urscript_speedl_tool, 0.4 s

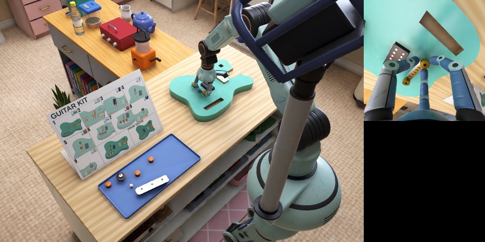R 125 1028 1141, -1 100 0, -67 0 -74, 26, tips 0 -21 147, 18 11 147, -19 10 147. Base. Camera 1105, 1 74 68, 100 -1 0

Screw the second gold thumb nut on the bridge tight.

speedl(in_tool([-0.002, 0.002, 0.003, 0.00, 0.00, -2.01]), a=5)
rq_move(209)
set_thumb([0.000, 0.000, 0.000])
set_index([0.000, 0.000, 0.000])
set_middle([0.000, 0.000, 0.000])
set_base([0.000, 0.000, 0.000])
